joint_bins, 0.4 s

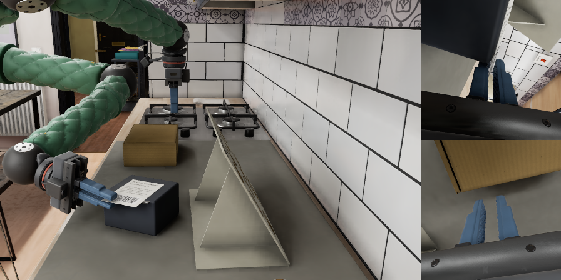R joints 116 24 -113 97 -68 76 -114, 781 -8 171, 0 0 -100, 0 100 0, 16. L joints 85 -11 -103 96 4 -81 9, 670 -463 84, 89 -41 -21, 19 -9 98, 8. Torso joints 654. Base. Camera 826 -1185 414, 5 96 -28, 100 -5 1

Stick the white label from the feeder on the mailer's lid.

128 128 128 128 128 128 128 37 128 128 128 127 128 129 128 11 128 128 128 128
